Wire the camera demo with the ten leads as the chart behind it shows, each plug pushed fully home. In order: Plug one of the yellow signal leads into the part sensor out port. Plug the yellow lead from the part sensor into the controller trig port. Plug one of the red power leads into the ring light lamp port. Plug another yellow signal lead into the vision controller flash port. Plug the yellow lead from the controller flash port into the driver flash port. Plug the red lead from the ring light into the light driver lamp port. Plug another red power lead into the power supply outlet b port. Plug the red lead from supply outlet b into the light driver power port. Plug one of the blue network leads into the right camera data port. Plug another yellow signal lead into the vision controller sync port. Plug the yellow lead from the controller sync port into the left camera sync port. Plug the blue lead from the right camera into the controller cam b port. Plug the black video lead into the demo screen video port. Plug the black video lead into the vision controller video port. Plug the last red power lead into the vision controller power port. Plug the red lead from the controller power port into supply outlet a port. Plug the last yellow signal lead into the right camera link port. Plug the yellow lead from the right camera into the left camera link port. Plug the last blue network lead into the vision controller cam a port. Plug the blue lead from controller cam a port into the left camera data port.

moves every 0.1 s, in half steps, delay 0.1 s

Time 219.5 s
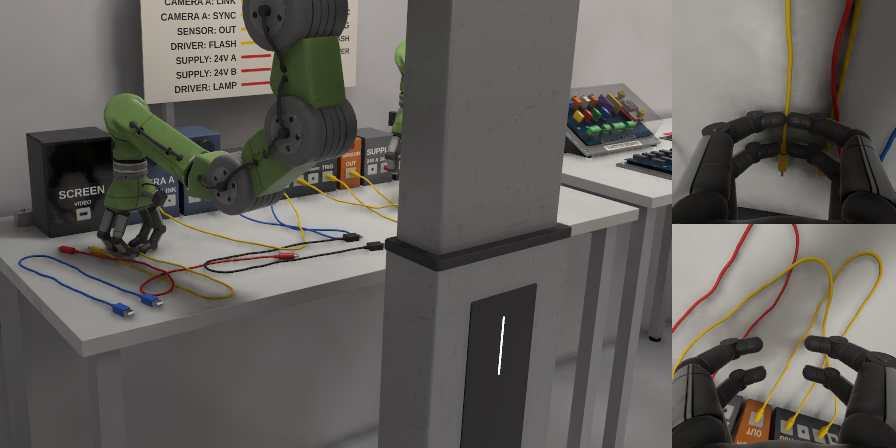C518 R543619718499600500452500412041t518472631i518528630m482528631r482472631e560576645 L409638631499600500436500423000t518509632i518494632m482489631r482511631e467588581

L501496497t500492494i500513491m500512494r500488494
L501486497t500489492i500517488m500516491r500484491
L500470500t500492495i500512493m500510495r500490495
L502456499t500495497i500508496m500506497r500494497
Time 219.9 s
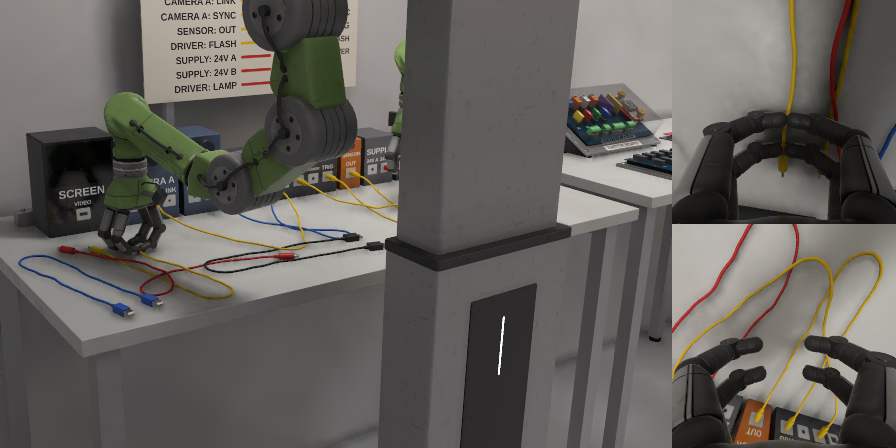C518 R543619718499600500452500412041t518472631i518528630m482528631r482472631e560576645 L409637631500600500436500423000t518509631i518496631m482492630r482508630e467588581

L501456497
L501466497t500494496i500509494m500507496r500493496
L500480500i500508495r500494497
hold
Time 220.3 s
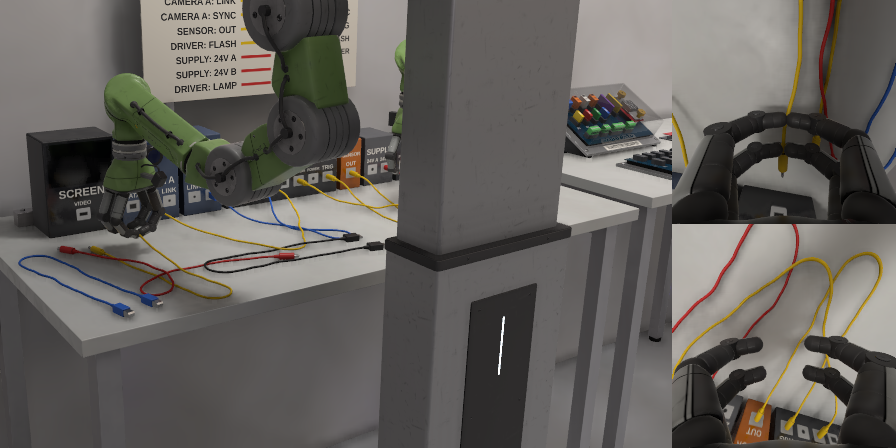C518 R543619718499600500452500412041t518472631i518528630m482528631r482472631e560576645 L409628631499600500436500423000t518509631i518495631m482491630r482508630e466584581

hold
Le503488497
hold
hold
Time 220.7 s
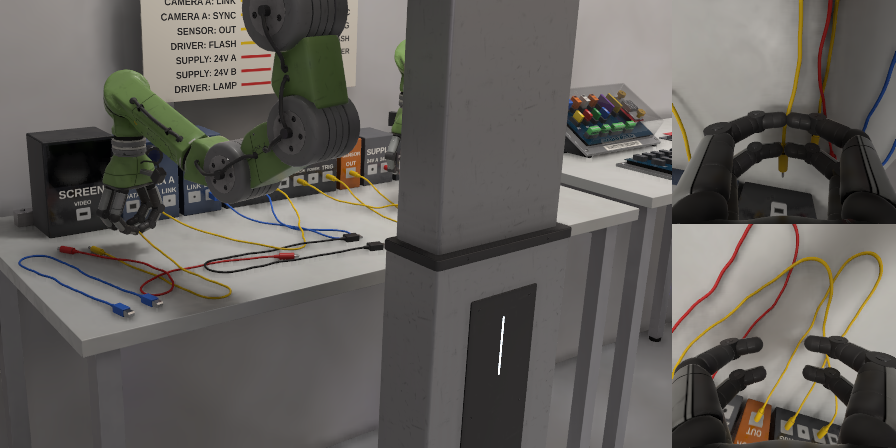C518 R543619718499600500452500412041t518472631i518528630m482528631r482472631e560576645 L409627631499600500436500423000t518509631i518495631m482491630r482508630e466583582

hold
hold
L502500499
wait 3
L515494504500508500500
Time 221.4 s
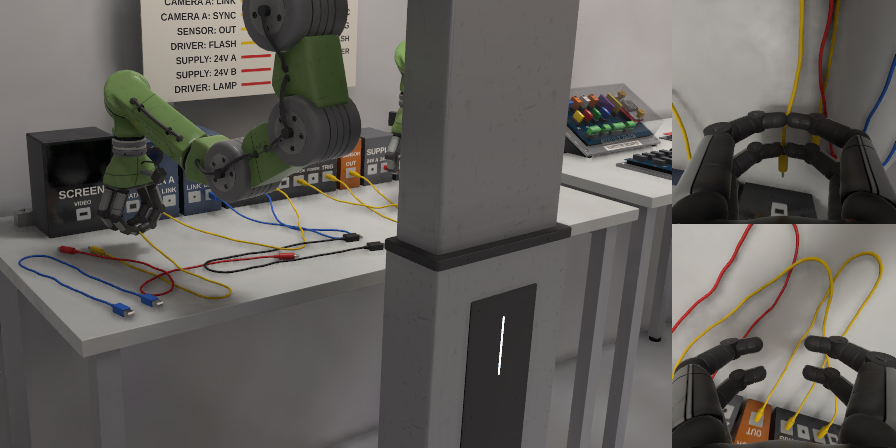C518 R543619718499600500452500412041t518472631i518528630m482528631r482472631e560576645 L409628631500600500436500423000t518509631i518495631m482491630r482508630e466583582

L531488510500520500500
L551482521500534500500
L570476532500546500500
L580472536500554500500i500509494r500493496
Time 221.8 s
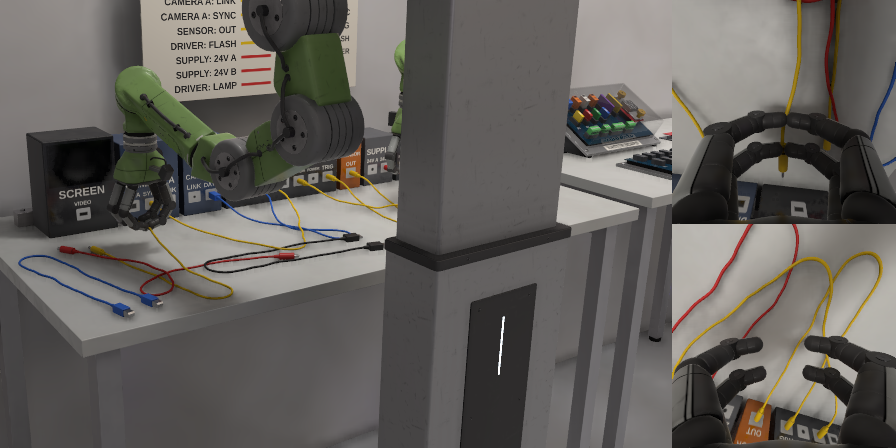C518 R543619718499600500452500412041t518472631i518528630m482528631r482472631e560576645 L415625634499600500426500433000t518509631i518495631m482491630r482508630e469582581

L584472539500556500500t500492495i500511493m500509495r500491495
L584472539499558498500i500512492m500510494r500490494
L586474538501558497500t500490494i500513491m500512493r500488493
L587478526501554497500t500490493i500515490m500513492r500487492
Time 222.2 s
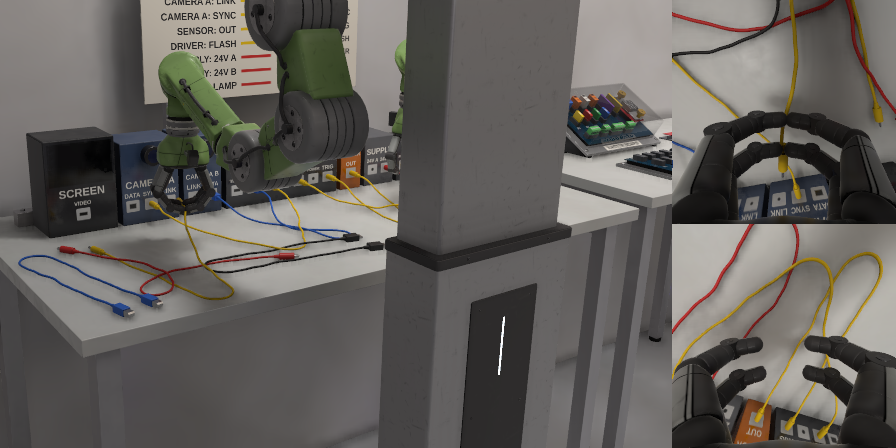C518 R543619718499600500452500412041t518472631i518528630m482528631r482472631e560576645 L433619643499600500405499470000t518509631i518496631m482491630r482508630e475579581

L592484513499550498500t500489493i500516489m500515491r500486491
L595492500500548500500
L597498491502544499500
L600500487501542497500t500488492r500485491
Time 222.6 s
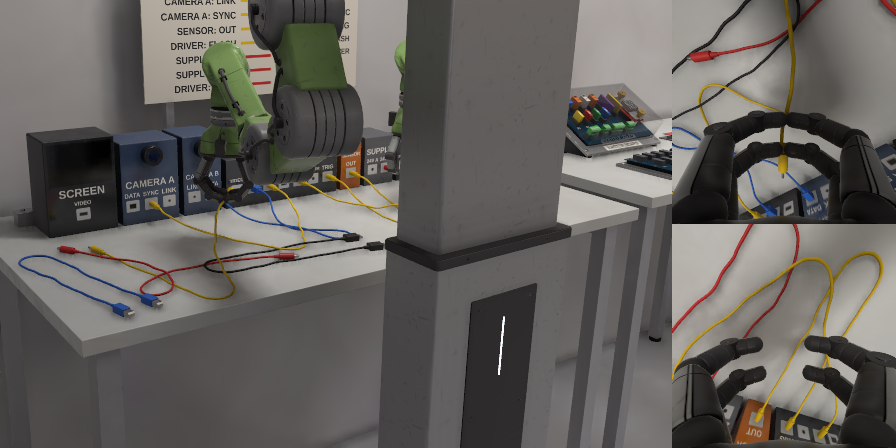C518 R543619718499600500452500412041t518472631i518528630m482528631r482472631e560576645 L453616647498600500400498509000t518509631i518496631m482492630r482508630e481576578

L600500487499542498500
L599502485499544498500
L598502484499544498500
L594506474501542497500i500517489
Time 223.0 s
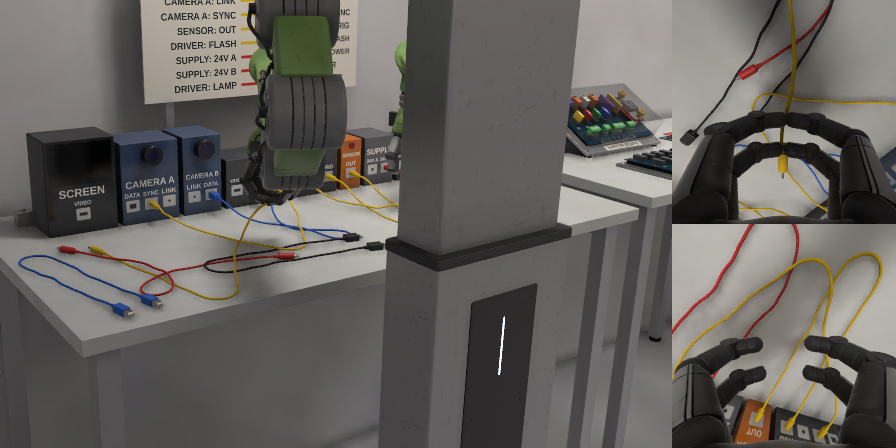C518 R543619718499600500452500412041t518472631i518528630m482528631r482472631e560576645 L475616644499600501409498541000t518508631i518496631m482492630r482508630e485576571

L590514465501540497500
L587520454498538496500
L583524446499536498500
L581526445499536498500
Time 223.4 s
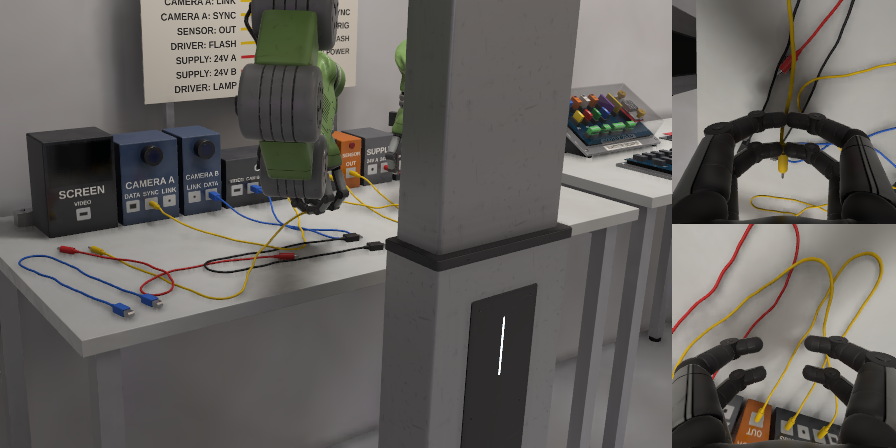C518 R543619718499600500452500412041t518472631i518528630m482528631r482472631e560576645 L495619637499600501425499567000t518508632i518496631m482492630r482508630e486578563

L578528449499534498500
L563532460499528498500
L547540468499520498500
L527544481499510498500
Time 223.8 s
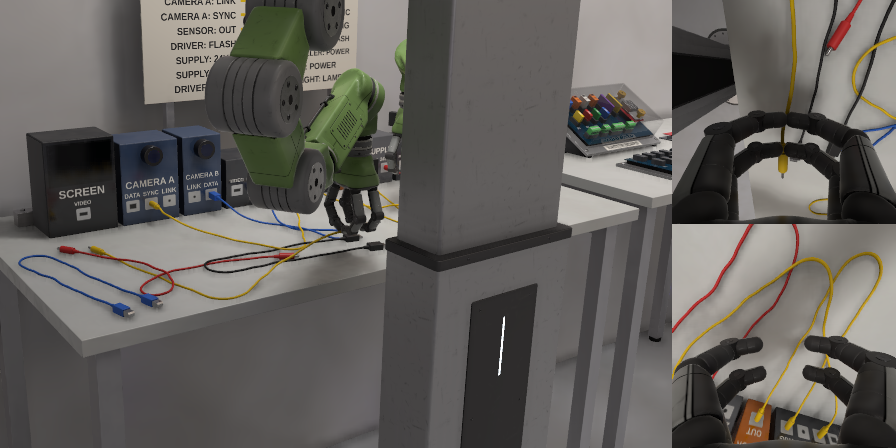C518 R543619718499600500452500412041t518472631i518528630m482528631r482472631e560576645 L511625627499600501445499583000t518508632i518496631m482492630r482508630e484581558

L510546493
L501540497
L499530498501500497500
L499518498t500490493i500514490m500513492r500487492
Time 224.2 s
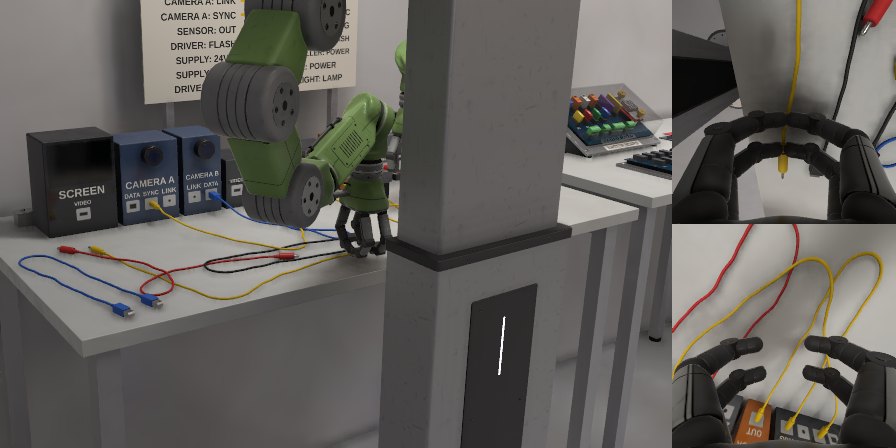C518 R543619718499600500452500412041t518472631i518528630m482528631r482472631e560576645 L515635625499600500448499586000t518508632i518496631m482492630r482508630e483586556

L499508498t500493495i500510494m500509495r500492495
L501502497t500494496i500509495m500507496r500493496
hold
hold
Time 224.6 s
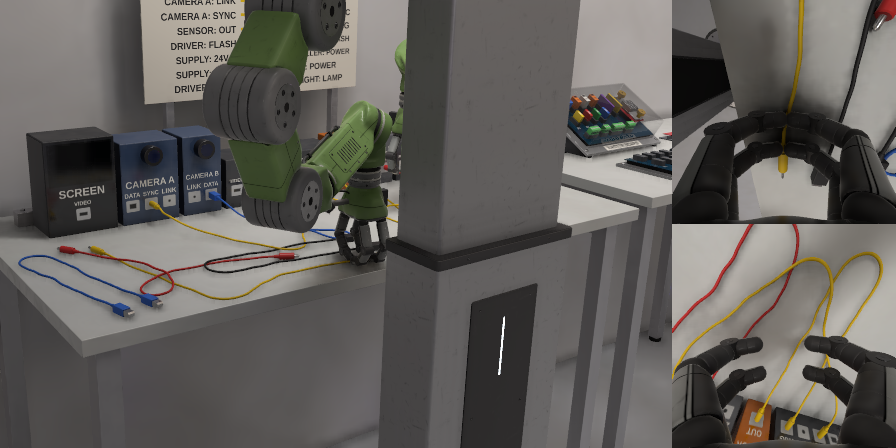C518 R543619718499600500452500412041t518472631i518528630m482528631r482472631e560576645 L515637625500600501449500586000t518509632i518496631m482492630r482508630e482587556

hold
hold
hold
hold
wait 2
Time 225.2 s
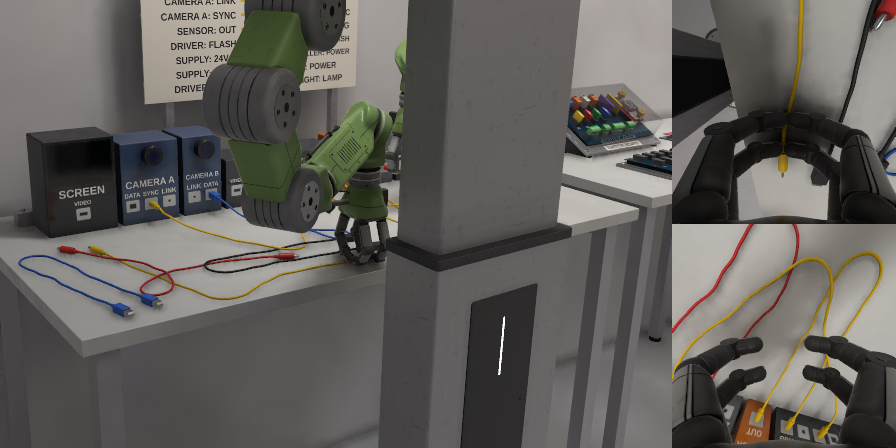C518 R543619718499600500452500412041t518472631i518528630m482528631r482472631e560576645 L515637625500600501449500586000t518509632i518496631m482492630r482508630e482587556

hold
hold
hold
hold
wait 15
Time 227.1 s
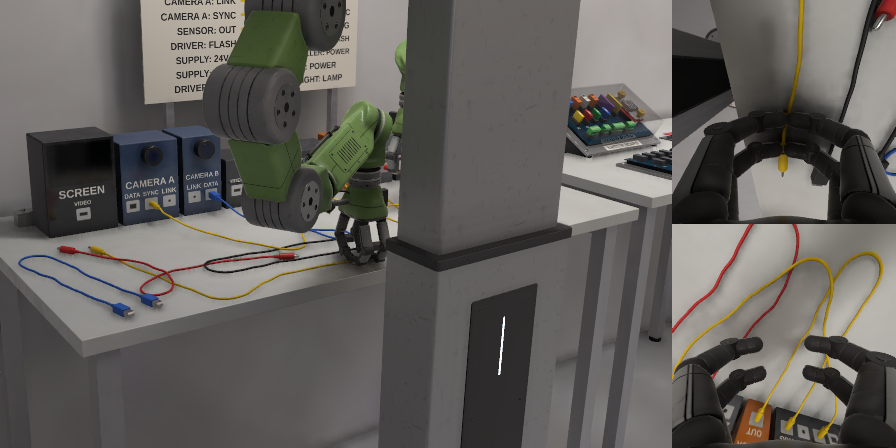C518 R543619718499600500452500412041t518472631i518528630m482528631r482472631e560576645 L515637625500600501449500586000t518509632i518496632m482492630r482508630e482587556

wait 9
Li500508495r500494497
Lt500500497i500500497m500500498r500500498
Lt500511499i500486499m500488500r500512500
Lt500518500i500477499m500481500r500519500
